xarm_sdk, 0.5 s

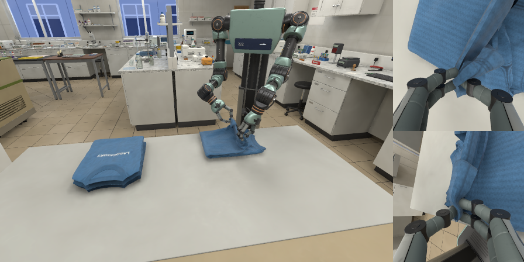R 430 -32 901, 4 75 -66, 55 -57 -62, 0, tips 0 -9 143, 12 8 145, -12 7 144. L 615 86 903, 15 -31 -94, -76 57 -31, 0, tips 0 8 143, 12 -8 145, -12 -10 145. Base. Camera 1487 223 1412, -80 -37 -48, -41 91 -1
right.set_servo_cartesian([430.4, -31.9, 901.1, -136.8, -25.7, 22.0])
right.set_gripper_position(0)
right.move_thumb(0.0, -8.6, 143.3)
right.move_index(11.5, 8.3, 144.7)
right.move_middle(-11.5, 7.1, 144.4)
left.set_servo_cartesian([615.1, 86.3, 903.4, -161.7, -8.5, -129.5])
left.set_gripper_position(3)
left.move_thumb(0.0, 8.5, 142.9)
left.move_index(11.5, -8.0, 145.1)
left.move_middle(-11.5, -10.0, 145.2)
base.move(0.0, 0.0, 0.0)

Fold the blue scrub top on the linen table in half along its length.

right.set_servo_cartesian([430.4, -31.3, 900.7, -136.9, -25.6, 22.0])
right.move_thumb(0.0, 8.8, 133.7)
right.move_index(11.5, -5.4, 138.5)
right.move_middle(-11.5, -5.3, 139.2)
left.set_servo_cartesian([615.3, 87.1, 903.1, -161.5, -8.5, -129.5])
left.set_gripper_position(0)
left.move_thumb(0.0, -8.4, 133.9)
left.move_index(11.5, 4.9, 138.5)
left.move_middle(-11.5, 4.3, 138.6)
base.move(-0.8, 1.1, 0.0)
